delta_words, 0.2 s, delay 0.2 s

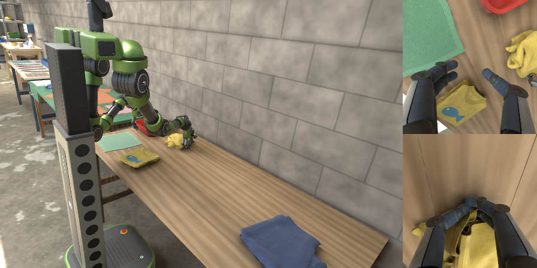R -41 836 1685, 0 100 0, -66 0 -75, 0, tips 0 -4 141, 12 0 142, -12 8 144. L -375 701 1698, 13 98 11, 98 -15 16, 45, tips 0 31 146, 12 -30 147, -12 -30 147. Base. Camera 850, 3 39 92, 100 -7 0

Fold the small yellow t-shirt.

R right 11 up 12 near 15 cw 3t500518489i500489494m500482492 L right 0 close 1t500500500i500499500m500499500 B500500500
